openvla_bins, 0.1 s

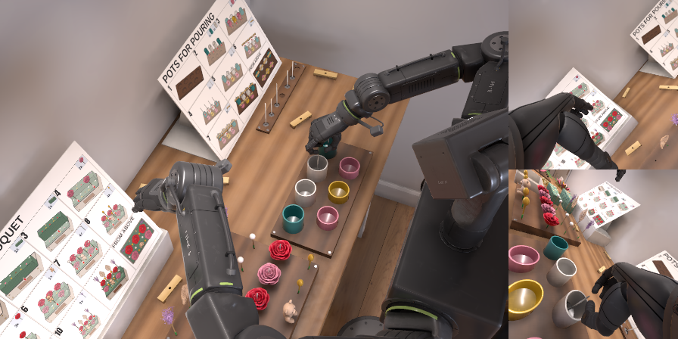R 164 -42 1375, -9 61 78, -96 16 -23, 6, tips 14 26 90, 15 53 92, 5 36 62, -8 34 55, -18 33 50. L -156 78 1018, 4 59 80, 83 43 -36, 81, tips 13 10 103, 18 -89 104, 3 -90 105, -11 -90 102, -24 -88 86. Base. Camera 1993, -4 -59 -81

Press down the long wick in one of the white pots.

128 128 128 128 128 128 21 128 128 128 128 128 128 128 128 128 128 128 128 128 128 128 128 128 128 128 128 128 255 128 128 128 128 128 128 128 128 128 128 128 128 128 128 128 128 128 128
